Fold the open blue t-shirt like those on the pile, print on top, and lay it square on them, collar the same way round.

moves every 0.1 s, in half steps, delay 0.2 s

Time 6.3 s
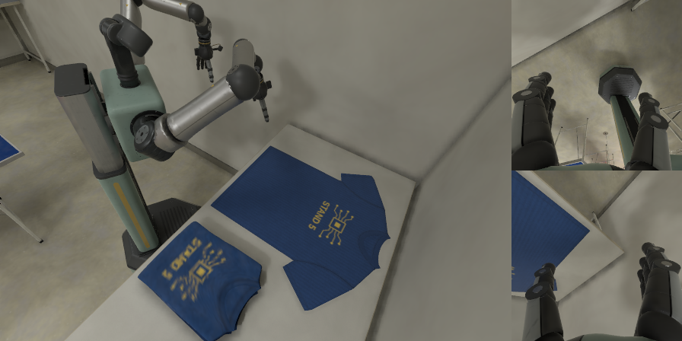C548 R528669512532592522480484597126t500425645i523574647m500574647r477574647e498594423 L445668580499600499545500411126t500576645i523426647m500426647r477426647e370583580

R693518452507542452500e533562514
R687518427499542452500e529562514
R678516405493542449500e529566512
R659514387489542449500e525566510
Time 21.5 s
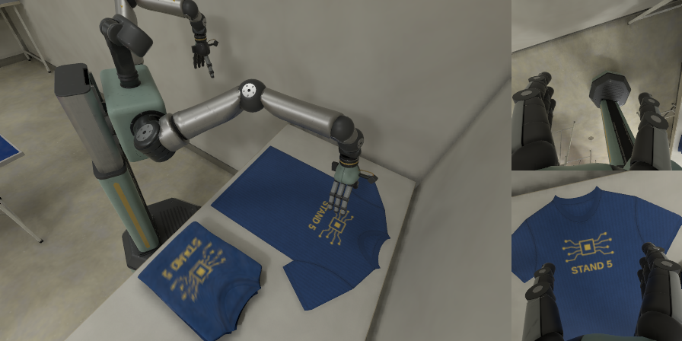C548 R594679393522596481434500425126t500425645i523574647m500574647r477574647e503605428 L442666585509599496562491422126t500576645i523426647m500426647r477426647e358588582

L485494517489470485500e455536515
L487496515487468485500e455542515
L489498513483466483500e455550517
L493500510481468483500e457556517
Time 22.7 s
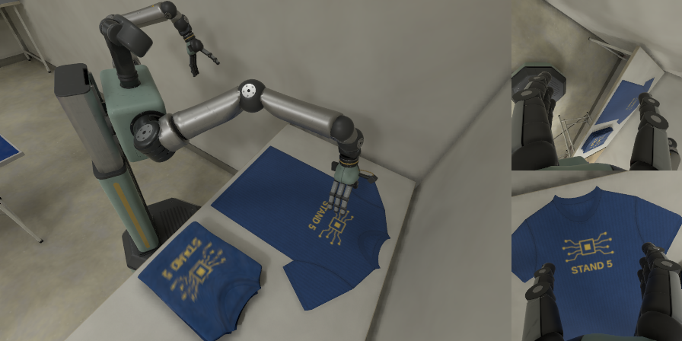C548 R594679393522596480434500425126t500425645i523574647m500574647r477574647e504605428 L445666588552581474583444494126t500576645i523426647m500426647r477426647e336629594

L549504445458486495500e539578522
L552504435456490499500e551572521
L555498423456496505500e567562520
R498500498 L559496413455500509500e581556519
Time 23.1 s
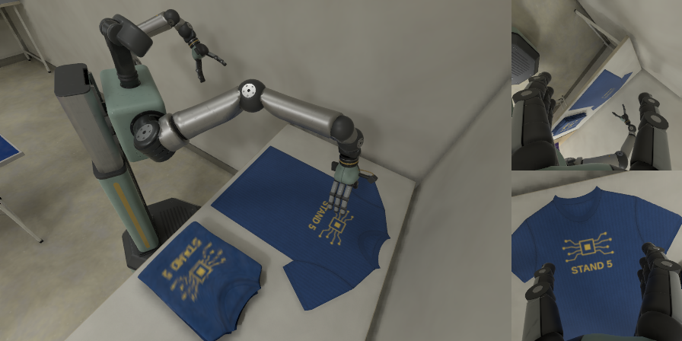C548 R594679393522596480434500425126t500425645i523574647m500574647r477574647e504605428 L455666579560569460580442519126t500576645i523426647m500426647r477426647e341642598

L560488403459504512500e591550516
L559484393463508516500e601536512
L553482387469510518500e606520508
L545478382475510521500e608504504
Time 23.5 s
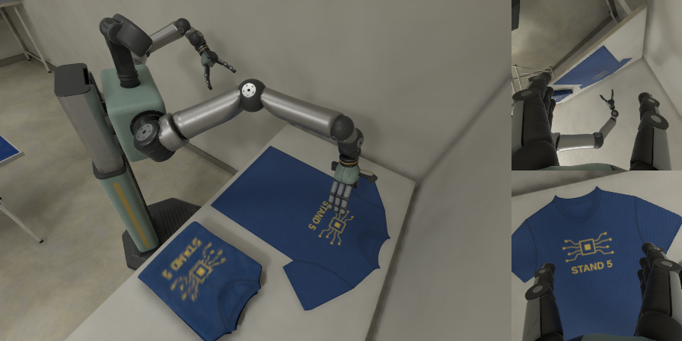C548 R594679393522596480434500425126t500425645i523574647m500574647r477574647e504605428 L469665557555555437584460537126t500576645i523426647m500426647r477426647e363655603

L537478378480512525500e610494497
L529480378486514525500e611478493
L519484377492514528500e609466487
L511490382500512530500e601452478
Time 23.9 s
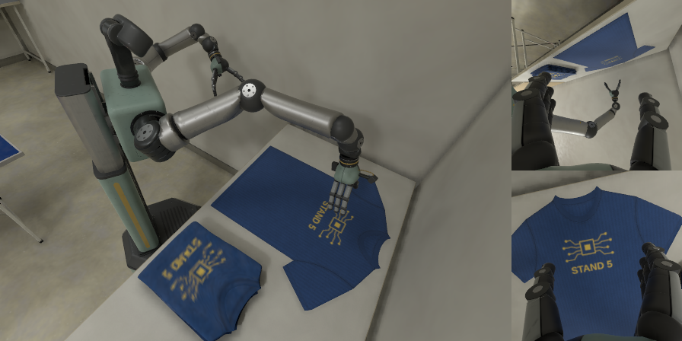C548 R594679393522596480434500425126t500425645i523574647m500574647r477574647e503605428 L478661535542551425591479536126t500576645i523426647m500426647r477426647e381655603

L505494388506510528500e598444472
L496500394510508529500e590438465
L490508401516506529500e584430461
L487516415520502529500e575424454
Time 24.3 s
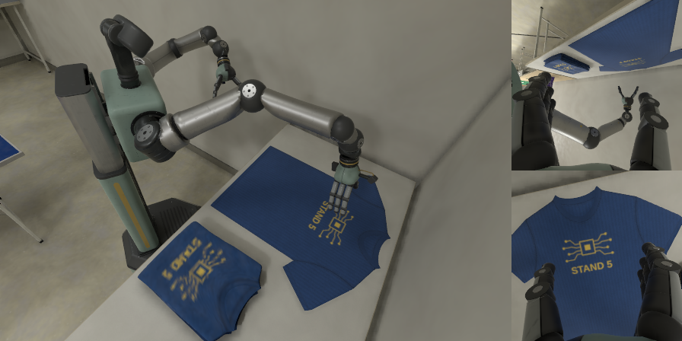C548 R594679393522596480434500425126t500425645i523574647m500574647r477574647e503605428 L481659506520559421596503527126t500576645i523426647m500426647r477426647e408642597

L486520427522498527500e563420452
L484526441527496524500e553420447
L483530451531494522500e547420445
L486534463531490518500e540422440
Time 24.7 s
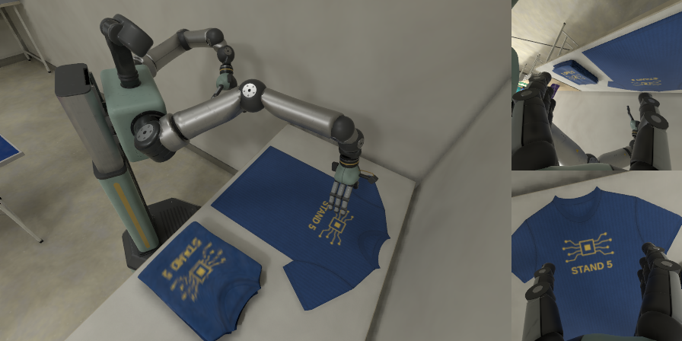C548 R594679393522596481434500425126t500425645i523574647m500574647r477574647e503605428 L479663490506571430595518527126t500576645i523426647m500426647r477426647e419629590

L489534475531488516500e530426442
L491534487533486514500e524426437
L492532498533484512500e518432437
L496528506530482508500e511440443
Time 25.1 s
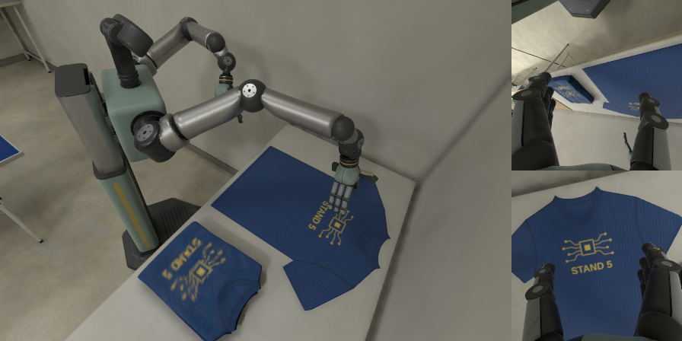C548 R594679393522596481434500425126t500425645i523574647m500574647r477574647e503605428 L477672482497587451588525540126t500576645i523426647m500426647r477426647e429608574

L497528512530482506500e507442442
L499524518528482504500e503448444
L501520520526482502500e501454446
L503516522524482499500e499460450
